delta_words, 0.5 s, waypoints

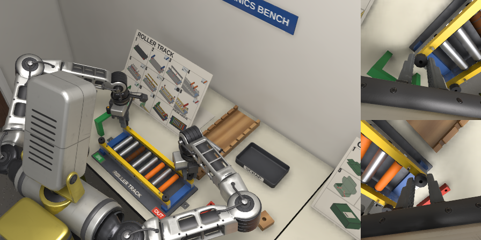R 34 1111 722, 0 100 0, 98 0 21, 24. L -215 1110 968, 0 100 0, -23 0 -97, 25. Base. Camera 1208, 0 75 66, 100 0 0

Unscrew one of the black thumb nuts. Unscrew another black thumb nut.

R cw 6 open 15 L right 0 cw 7 open 15
